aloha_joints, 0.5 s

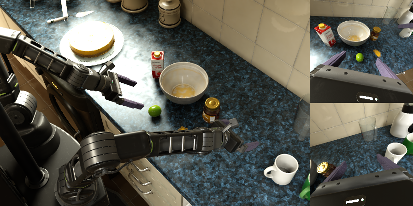R joints 30 5 6 110 29 11 122, 614 -420 148, 79 -3 -62, -4 -100 0, 110. L joints -35 -3 6 140 104 -24 75, 443 -25 155, 67 -32 -67, -43 -90 -1, 110. Torso joints 537. Camera -67 -825 1281, 37 50 -78, 76 -64 -5
[-0.614, -0.053, 0.108, 2.445, 1.820, -0.413, 1.304, 1.00, 0.530, 0.092, 0.112, 1.926, 0.514, 0.187, 2.131, 1.00, 0.537]

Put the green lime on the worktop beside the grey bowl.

done
